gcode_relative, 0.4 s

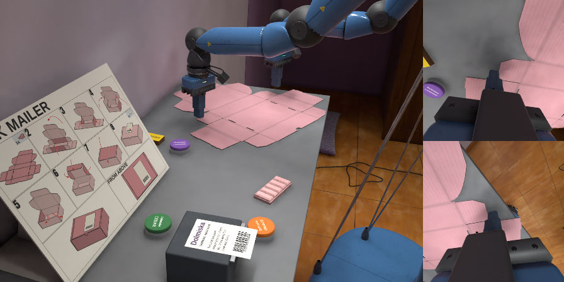R 561 -117 37, 0 0 -100, -15 -99 0, 0. L 618 264 38, 0 0 -100, -15 -99 0, 0. Base. Camera -116 1183 575, 53 -71 -47, -80 -60 1

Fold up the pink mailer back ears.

T1 G91 G1 X0.2 Y2.0 Z-24.1
T2 G91 G1 X0.5 Y-2.3 Z-24.3 A-0.2 B0.1 C-0.1 S0.0
